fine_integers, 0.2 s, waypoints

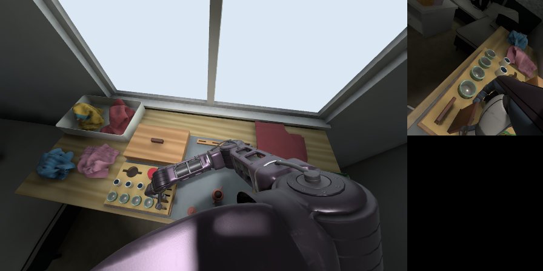R 276 132 841, -24 -11 -96, 46 86 -22, 26, tips 12 11 105, 12 63 105, 5 37 53, -8 36 47, -18 35 43. Base. Head -21 57. Camera 116 -26 1511, 50 -19 -84, -35 -94 0
27563,13231,84116,-7304,-28310,2528,2605,1155,1147,10452,1216,6287,10491,523,3736,5314,-816,3562,4719,-1838,3466,4288,0,0,0,-3594,10013

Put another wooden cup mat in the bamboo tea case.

27093,13619,84048,-7662,-29145,2680,1179,1317,2622,10251,1386,5028,10231,524,3693,5339,-827,3538,4706,-1811,3467,4282,-10,24,3,-3569,10010
